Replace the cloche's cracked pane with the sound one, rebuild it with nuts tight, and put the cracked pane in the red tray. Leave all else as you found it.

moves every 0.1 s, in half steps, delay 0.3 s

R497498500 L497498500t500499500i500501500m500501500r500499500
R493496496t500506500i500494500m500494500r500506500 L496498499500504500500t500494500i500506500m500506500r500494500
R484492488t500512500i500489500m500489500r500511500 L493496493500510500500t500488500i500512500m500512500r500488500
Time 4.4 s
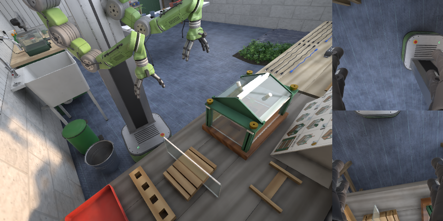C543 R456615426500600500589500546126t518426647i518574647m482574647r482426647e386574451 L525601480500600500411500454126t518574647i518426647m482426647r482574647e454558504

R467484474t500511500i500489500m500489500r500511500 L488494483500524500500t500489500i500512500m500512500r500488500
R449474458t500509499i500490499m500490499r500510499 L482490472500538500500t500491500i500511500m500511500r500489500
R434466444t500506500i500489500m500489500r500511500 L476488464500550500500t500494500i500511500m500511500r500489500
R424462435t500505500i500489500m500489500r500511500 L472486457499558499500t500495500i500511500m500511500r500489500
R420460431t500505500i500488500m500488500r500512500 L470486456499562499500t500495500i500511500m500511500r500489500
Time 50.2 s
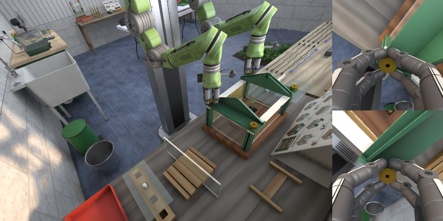C543 R528614386500600500494500400000t519493646i518508647m482509647r482490646e475577437 L587614433500600501471501404000t518507647i518492647m482491647r482512647e550574496

R499500502500476500500t499507497i500489495m500491495r500509496 L499500502500476500500t500488495i500513493m500512493r500486494
R499500502500434500500t499510495i500484492m500486492r500513493 L500500500500434500500
R499498502500402500500r500513493 L499498502500402500500t500491496i500510495m500508496r500493497
R499498502500392500500i500486494m500488495r500511495 L499498502498392499500t500493497i500509496m500507497r500494498
R499498502500390500500t500509496i500485493m500487494r500513494 L499498502498390499500t500492496i500510495m500508496r500493497
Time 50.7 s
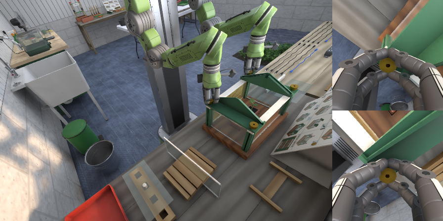C543 R528614386500600500515500401000t519495646i518507647m482506646r482493646e475577437 L587614433500600501491501400000t519506646i518494646m482495645r482507644e550573496

R499498502500390500500 L499498502500390500500t499491496i500512495m500509496r500492497
R499498502500390500500 L499498502500390500500i500513494m500510495r500491496
R499498502500390500500 L499498502500390500500
R499498502500390500500 L499498502500390500500
R499498502500390500500 L499498502500390500500i500512494e499492502
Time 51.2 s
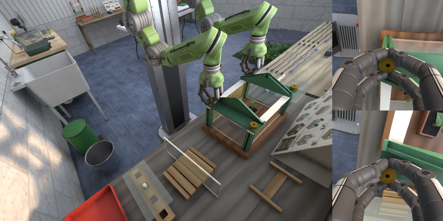C543 R528614386500600500590500457000t519495646i518507647m482505646r482494646e474573438 L587614433500600500578500437000t519506647i518494646m482495645r482507645e549569498

R499498502500390500500 L499498502500390500500
R499498502500390500500 L499500502500390500500
R499498502500390500500 L499500502500390500500
R499498502501390498500 L498498503500390500500
R499500502501390498500 L498498503500390500500
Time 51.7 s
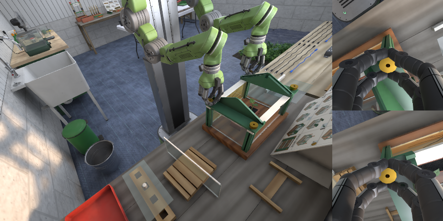C543 R528614386500600500586500552000t519495646i518507647m482505646r482494646e474569438 L587614432500600500595500531000t519506647i518494646m482495645r482507644e549565498

R499500502498390499500 L499498502500390500500
R499498502498390499500 L499498502500390500500
R499498502500390500500 L499500502498390499500
R499500502500390500500 L499500502498390499500
R499500502498390499500 L499498502500390500500
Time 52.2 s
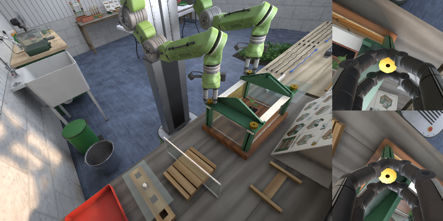C543 R528614386500600500504500600000t519495646i518507647m482505646r482494646e473566439 L586614433500600500527500596000t519506647i518494646m482495645r482507644e549560499

R499500502498390499500e498496503 L499500502500390500500e500490500
R499498502500390500500 L499500502500390500500
R499498502500390500500 L499498502500390500500
R499500502500390500500 L499498502500390500500
R499500502500390500500 L498500503498390499500e499496502
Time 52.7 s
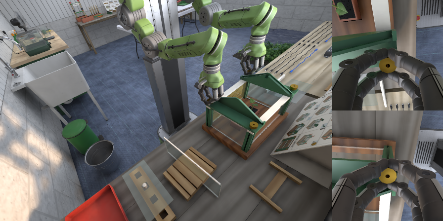C543 R528614386500600500419500558000t519495646i518507647m482505646r482494646e473563439 L587614432500600500434500575000t519506647i518494646m482495645r482507644e548557499

R498500503500390500500 L499500502498390499500
R499498502501390498500 L499500502500390500500e500504500
R499500502500390500500 L499500502500390500500
R499500502500414500500t499507497i500486494m500489495r500511495 L499498502500414500500t500492496i500510495m500508496r500493497
R499498502500454500500t500501499i500495497m500497498r500503498 L499498502500456500500t500499498i500503498m500502499r500499500
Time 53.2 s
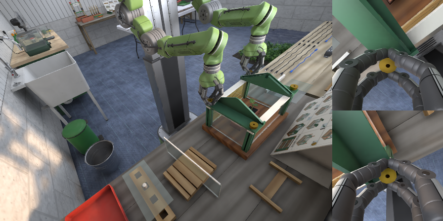C543 R527614387499600500407499464000t519495646i518507647m482505646r482494646e473559440 L587614433500600500401500487000t519506647i518494646m482495645r482507644e548555499

Rt500493500i500504499m500506500r500495500e496480502 Lt500506500i500494500m500494501r500505502
Rt500491500i500508499m500509500r500492500e496480502 Lt500508500i500491501m500491501r500508502
Rt499492500i500508500m500509501 Lt500507501m500491502r500508502
Rm500508501 Li500494501m500494501
Ri500502501m500503501 L499498502i500498500m500498500r500502500
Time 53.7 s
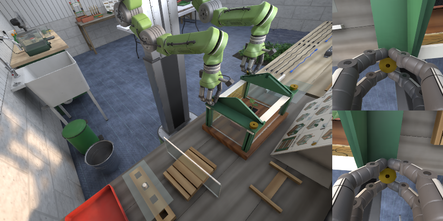C543 R528614386499600500428499431004t519490646i518510646m482509646r482490646e472555440 L587613433500600500413500450004t519511646i518490646m482490646r482510646e548553499

hold
R499498502500524500500m500499500e500498500 L499498502500522500500r500499500e500512500
R499498502498566499500 L499498502500564500500
R499498502498598499500 L499500502500598500500
R499498502500608500500 L499500502500608500500
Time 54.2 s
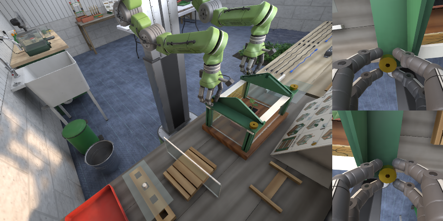C543 R528613386499600500424500435013t518485646i518515647m482515647r482485646e472555440 L587613433500600500411500455013t519514647i518485647m482485646r482515647e548554499

R499500502500610500500 L499498502500610500500
R499500502500610500500 L499498502500610500500
R499500502500610500500 L499500502500610500500
R499500502500610500500e501508498 L499500502500610500500e502522497
R499500502500610500500r500499501 L499500502500610500500
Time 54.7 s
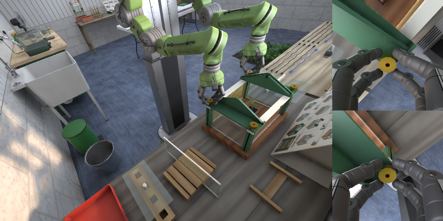C543 R528613386500600500403500523013t518485646i518515647m482515647r482485646e472559440 L587613433500600500411500545013t519514647i518485647m482485646r482514647e548558499

R499500502500610500500 L499498502500610500500
R499498502500610500500 L499498502500610500500
R499500502502610501500 L499500502500610500500
R499498502500610500500 L499500502500608500500
R499500502500610500500 L499500502500610500500
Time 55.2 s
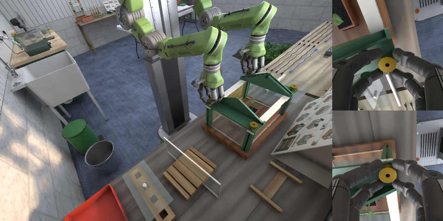C543 R528613386500600500465500594013t518485646i518515647m482515647r482485647e473563439 L587613433500600500488500599013t519514647i518486646m482485646r482514647e549563499

R499500502500610500500 L499498502500610500500
R499498502500608500500 L499498502500610500500
R499498502500608500500 L499498502501610498500
R499500502500610500500 L499500502501610498500
R500500500500610500500 L499500502500610500500
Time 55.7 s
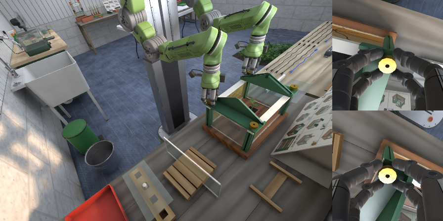C543 R527613387500600500559500581013t518485646i518515647m482514646r482486647e473567439 L587613433500600499576501565013t519514647i518485646m482486646r482514647e549566498

R500500500500610500500 L500500500500610500500
R499498502500610500500 L500500500500608500500
R498500503500610500500 L499498502500610500500
R499500502500610500500 L498498503500610500500
R499498502500610500500 L498500503500610500500
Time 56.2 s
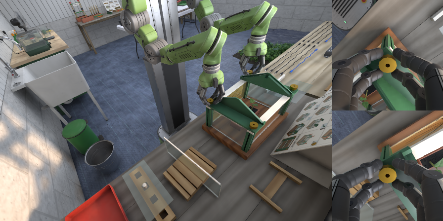C543 R528613386500600500600500495013t518485646i518515647m482514646r482486647e474572438 L587614432500600500596500472013t519514647i518485646m482485646r482514647e549570497

R499500502500610500500 L499500502500610500500
R499500502500610500500i500501500 L500500500500610500500
R500500500500610500500t500504500i500494500m500495500r500505500e502506497 L500498500500608500500t500494500i500504501m500504501r500495500e502506497
R499498502500610500500i500494500 L499498502500610500500i500504501
R499498502500586500500t500504501i500494500m500495500r500506500 L496498502500586500500t500494500i500505500m500505500r500495500
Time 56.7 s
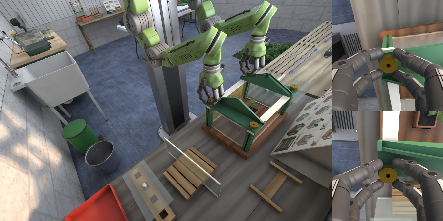C543 R527613387500600500551500414013t518485646i518514647m482514646r482486647e475576437 L587613433500600500529500404013t519514647i518485646m482485646r482514647e550573496

R499498502500544500500t500504501i500494500m500495500r500506500 L498500503498544499500t500494499i500507499m500506499r500499499
Rt500499500i500495500m500500499r500506500 L499500502498512499500i500507500m500506500
Rt500504498i500494498m500495498r500506498 Li500506500m500505500
Rt500508497i500489495m500489496r500511495 Lt500497499i500504498m500503499r500496499
Rt500511496i500485492m500485494r500515492 Lt500493497i500509495m500508496r500490497
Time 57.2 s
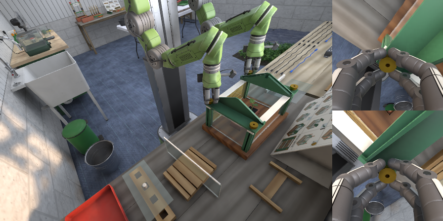C543 R528613386500600500494500400001t518490647i518507648m482509647r482492648e476577437 L587613433500600500471500404000t519507647i518492647m482492647r482510646e550575496

R499500502498476499500 L499498502500476500500t500492496i500510494m500509495r500489496
R499498502498434499500 L499498502500434500500e502500497
R499498502500402500500 L499498502500402500500i500509496r500492497
R498498503500390500500 L499498502500392500500t499492497i500510496r500491497
R498498503500390500500 L499498502500390500500t499491496i500511495m500510495r500490496
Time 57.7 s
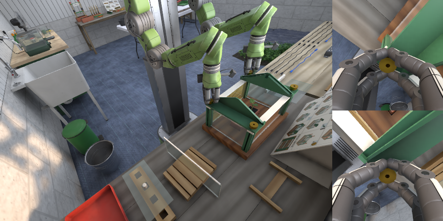C543 R528613386500600499514499401000t518494646i518505647m482506646r482494647e475577437 L587614433500600500491500400000t519506646i518494646m482494646r482507645e550574496

R499498502500390500500 L499498502500390500500i500513494m500512494r500489495
R499498502500390500500 L498498503500390500500t500490496r500489495
R499498502500390500500 L498498503500390500500e499490502
R499498502500390500500 L499498502500390500500
R499498502500390500500 L499498502500390500500t499490495
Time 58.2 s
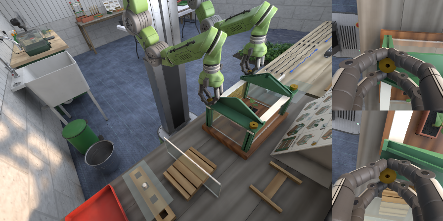C543 R528613386500600500590500457000t518494646i518505647m482506646r482494647e474573438 L587613433500600500578500437000t519505647i518494647m482494646r482506646e550571497

R499498502500390500500 L498498503500390500500i500514493m500513494r500489495
R499500502500390500500 L499498502500390500500
R499500502500390500500 L499498502500390500500
R499498502500390500500 L499498502500390500500
R499498502500390500500 L499498502500390500500
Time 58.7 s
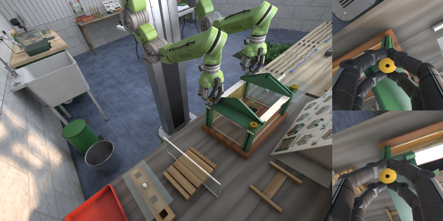C543 R528613386500600500585500552000t518494646i518505647m482505646r482494647e474569438 L587613433500600500595500531000t519505647i518494647m482494646r482506646e549567498

R499500502500390500500 L499498502500390500500e499492502
R499500502500390500500 L499498502500390500500
R499500502500390500500 L499498502500390500500
R499498502501392498500 L499498502500390500500
R499498502501390498500 L499498502500390500500
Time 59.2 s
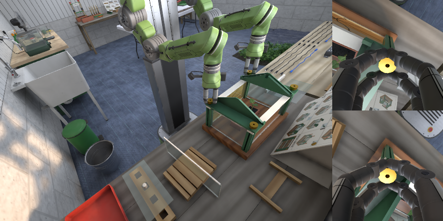C543 R528613386499600500503500600000t518494646i518505647m482506646r482494647e473565439 L587613433500600500527500596000t519505647i518494647m482494646r482505645e549563498

R499500502498390499500 L499498502498390499500
R499500502498390499500 L499498502498390499500
R498498503498390499500r500511495 L498500503500390500500
R499498502500390500500 L498500503500390500500
R499498502500390500500e501492498 L499498502500390500500e500488500
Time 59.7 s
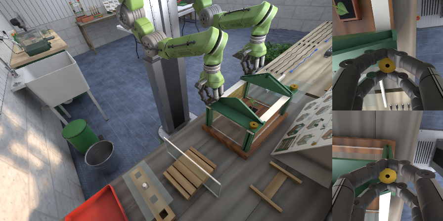C543 R528613386500600500419500558000t518494646i518505646m482503644r482496645e473561439 L587613432500600500434500575000t519505647i518494647m482494646r482505645e548558499

R499498502500390500500t500506497 L499498502500390500500
R499498502500390500500e499496502 L499500502500390500500e500492500
R499498502500390500500e500500500 L499500502500390500500e500498500
R499498502501414498500t499504498i500490495m500493497r500510495 L499498502500414500500t500492496i500512494m500511495r500490496
R499498502501456498500t499498500i500498498m500500499r500502498 L499498502500456500500t500499498i500504497m500503497r500498498
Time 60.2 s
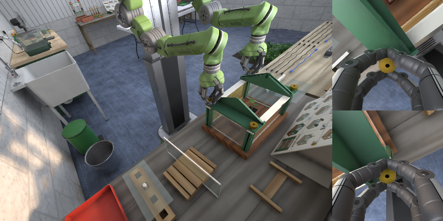C543 R527613386499600500407499464000t519496645i518504646m482503644r482496646e473559440 L587613433500600500401500487000t519505647i518494647m482494646r482505645e548555499

Rt499492501i500507500m500509501r500493500 Lt500507500i500495500m500495500r500506501
R500498503498498499500t499490502i500511501m500512502r500489501 Lt499509500i500492500m500492500r500509501
Rt499491501i500511501m500512502r500489501 Li500492501m500493501r500509502
R499498502t500495501i500508501m500509502r500492501 Li500493501r500507501
Rt500499500i500503500m500503500r500497500 Lt500501500i500497500r500502500
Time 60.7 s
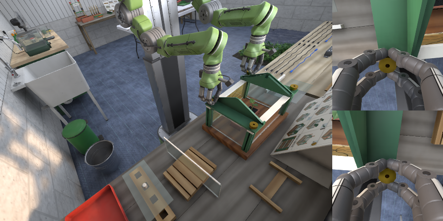C543 R528613386500600500428500431004t518489646i518509646m482509645r482491646e472558440 L587613432500600500414500450004t519511646i518491646m482490646r482510646e548554499

Ri500499500m500499500r500500501 L499498502i500499500
R499500502500524500500i500499500m500498500r500501500 L499498502500524500500
R499500502500566500500i500499500 L499498502500566500500i500501500
R499498502500598500500 L499500502500596500500
R499498502500608500500 L499498502498608499500
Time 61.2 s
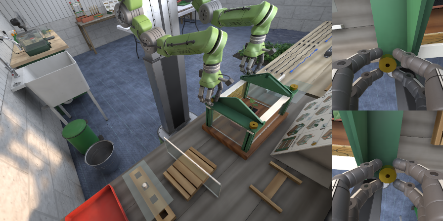C543 R528613386500600500424500435014t518485646i518515646m482515646r482485647e472559440 L587613433500600500411500455014t518514647i518485647m482486646r482515647e548554499

R499500502500610500500e501508498 L499498502498610499500e500522500
R499500502500610500500e500486500 L499500502500610500500
R499498502500610500500 L499500502500610500500
R499498502500610500500e501496498 L499498502500610500500e504518495
R499500502500610500500 L499500502500610500500
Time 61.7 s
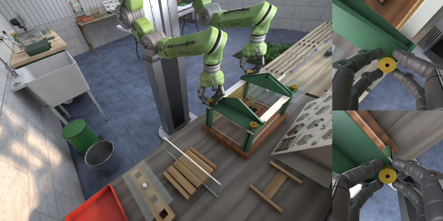C543 R528613387500600500403500522014t518485646i518515646m482514647r482485646e472560440 L586613433500600500411500545013t518515647i518486647m482486647r482515647e548559499

R499500502500610500500 L500498500500610500500
R500498500500610500500 L499498502500610500500
R499500502502610501500 L499500502500608500500
R499498502500610500500 L499500502500610500500
R499498502500610500500 L499498502501610498500
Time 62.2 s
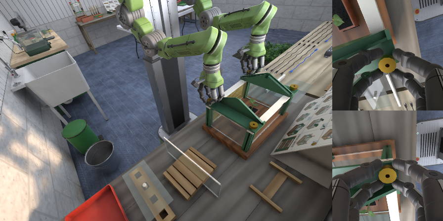C543 R528613386500600500465500594014t518485646i518515646m482514647r482486646e473563439 L587613432500600499488500599012t518514647i518486646m482486647r482515647e549563499

R499498502500610500500 L500498503501610498500
R499498502500610500500 L499498502500610500500
R499500502500610500500 L499500502500610500500
R499500502500610500500 L499500502500610500500
R499500502500610500500 L499500502500610500500
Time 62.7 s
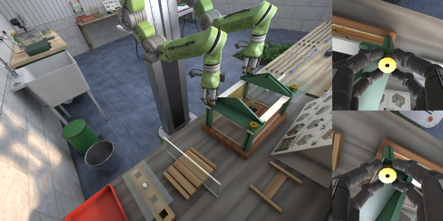C543 R528613386500600500559500581014t518485646i518515646m482514647r482485646e473567439 L587613433500600500576500565012t518514647i518486646m482486646r482515647e549566498

R499500502500610500500 L499498502500610500500
R499498502500610500500 L499500502500610500500
R499498502500610500500 L499498502500608500500
R499500502501610498500 L499500502500610500500
R499500502501608498500 L499498502500610500500
